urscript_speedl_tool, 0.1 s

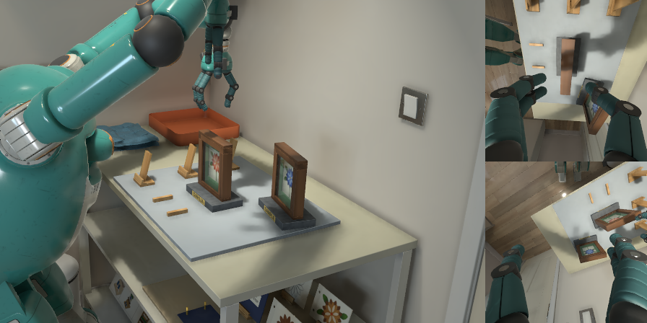R -50 284 1341, 0 100 0, -12 0 99, 126, tips 0 -75 146, 12 74 147, -12 74 147. L -58 448 1605, -2 100 -2, 86 3 51, 60, tips 0 39 145, 12 -38 147, -12 -38 147. Base. Camera 1547, 1 36 93, 100 -4 0

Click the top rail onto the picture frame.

halt
